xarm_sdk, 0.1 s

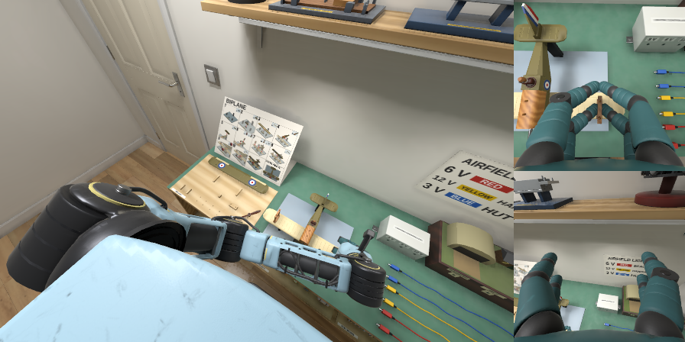R 444 -306 588, 94 18 -29, 17 -98 -5, 112, tips 19 -66 131, 19 66 131, -19 66 131, -19 -66 131. L 401 -120 131, 58 -2 -81, -2 -100 1, 0, tips 19 6 131, 19 -6 132, -19 -6 130, -19 7 130. Base. Head 33 52. Camera 116 38 729, 52 34 -79, 54 -84 0
right.set_servo_cartesian([443.8, -306.4, 588.0, -169.8, -72.7, 0.2])
right.set_gripper_position(850)
right.move_thumb(18.6, -65.9, 131.2)
right.move_index(18.6, 65.7, 131.2)
right.move_middle(-18.6, 65.7, 131.2)
right.move_ring(-18.6, -65.7, 131.2)
left.set_servo_cartesian([400.8, -120.4, 131.0, 179.4, -35.7, -0.8])
left.set_gripper_position(0)
left.move_thumb(18.6, 6.0, 130.9)
left.move_index(18.6, -6.3, 131.6)
left.move_middle(-18.6, -5.6, 130.1)
left.move_ring(-18.6, 7.0, 130.1)
base.move(0.0, 0.0, 0.0)
head.move(33.0, 52.0)

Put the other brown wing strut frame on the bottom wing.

right.set_servo_cartesian([443.6, -306.3, 588.1, -170.0, -72.8, 0.4])
left.set_servo_cartesian([400.5, -121.1, 125.5, 179.6, -36.3, -0.7])
left.set_gripper_position(4)
left.move_thumb(18.6, 2.7, 129.3)
left.move_index(18.6, -0.5, 129.0)
left.move_middle(-18.6, -2.9, 129.0)
left.move_ring(-18.6, 5.0, 129.3)
